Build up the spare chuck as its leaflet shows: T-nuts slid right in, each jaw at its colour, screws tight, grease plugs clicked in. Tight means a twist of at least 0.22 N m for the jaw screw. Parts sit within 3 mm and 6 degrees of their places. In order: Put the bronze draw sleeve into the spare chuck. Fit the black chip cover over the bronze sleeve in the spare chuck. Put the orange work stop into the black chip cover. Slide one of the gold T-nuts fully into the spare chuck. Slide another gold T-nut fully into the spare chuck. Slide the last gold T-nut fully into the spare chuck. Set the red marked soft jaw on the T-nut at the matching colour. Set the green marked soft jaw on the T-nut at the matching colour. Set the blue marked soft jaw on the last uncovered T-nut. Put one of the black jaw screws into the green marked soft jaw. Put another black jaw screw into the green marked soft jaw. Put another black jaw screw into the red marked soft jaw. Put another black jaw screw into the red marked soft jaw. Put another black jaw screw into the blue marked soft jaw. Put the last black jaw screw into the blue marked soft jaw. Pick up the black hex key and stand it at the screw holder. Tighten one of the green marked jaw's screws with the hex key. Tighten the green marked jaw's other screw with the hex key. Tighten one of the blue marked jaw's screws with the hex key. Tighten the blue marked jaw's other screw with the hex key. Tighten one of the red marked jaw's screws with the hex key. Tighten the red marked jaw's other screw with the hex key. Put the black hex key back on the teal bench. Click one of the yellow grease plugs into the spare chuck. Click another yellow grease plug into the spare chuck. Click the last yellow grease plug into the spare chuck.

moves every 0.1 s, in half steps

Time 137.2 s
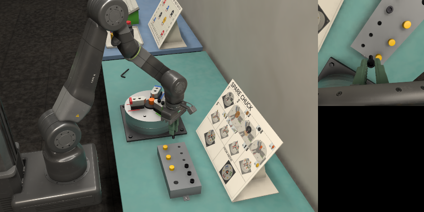C535 R513728527500600500442500419015e460595511

R432470604502490501500
R433470602502490501500
R433470602502490501500
R432468604502490501500
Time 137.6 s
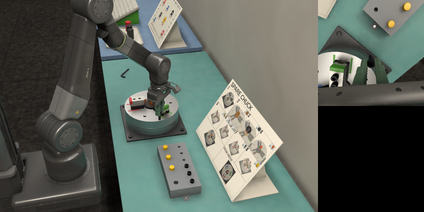C535 R499722550501600500448500414015e448593517

R433470602501490503500
R435470603501490503500
R435470601502490501500
R440478594500490500500
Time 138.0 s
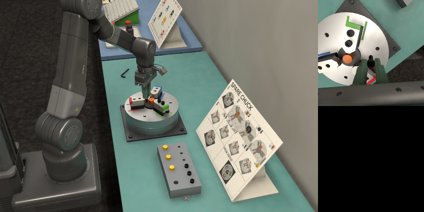C535 R485715572501600500455500411015e439593523

R449490578500492500500
R469510549
R487522521502498501500
R496518505
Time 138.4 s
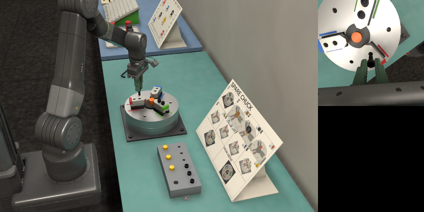C535 R477716584501600500458500409015e436595529

hold
hold
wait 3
R501500498
hold
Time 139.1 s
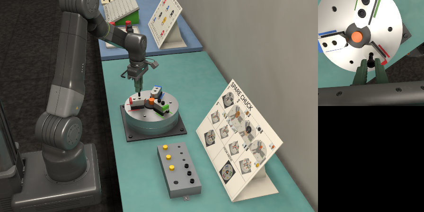C535 R477718584500600500459500409015e436596530

hold
R501498496
hold
hold
R499506497501500503500
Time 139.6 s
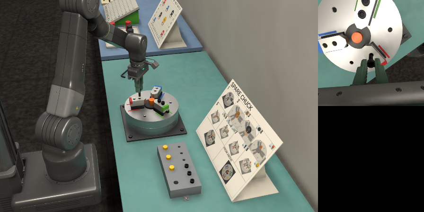C535 R478717584500600500459500409015e437596530

R499514497
R499518497
R499520497
R501524498
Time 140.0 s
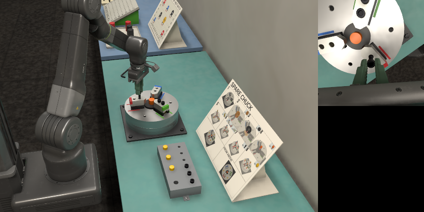C535 R477721584499600500459500409015e438597532

R501526498
R499522497
R499514497
R499506497
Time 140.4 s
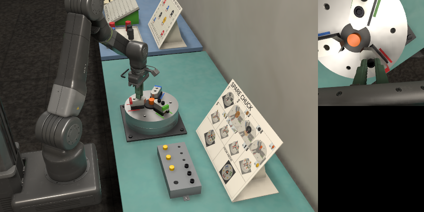C535 R477726584499600500459500409015e439599535

R501500498500508500500
R501500498500546500500
R501502498500588500500
R501502498500608500500
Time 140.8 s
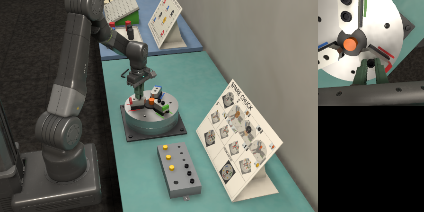C535 R477726584499600500431500428015e439599535

R501500498500612500500
R501500498500612500500
R501500498501604498500
R501500498501566498500
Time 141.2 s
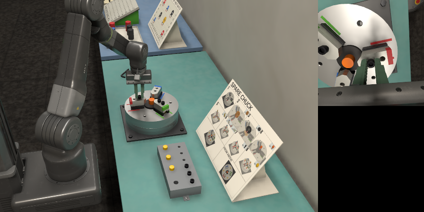C535 R477726584500600501400500501015e439599535

hold
hold
hold
R501500498500500500510
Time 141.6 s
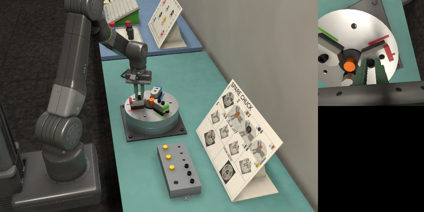C535 R477726584500600501401500511015e439599535

R501500498500500500507
hold
hold
R499500497
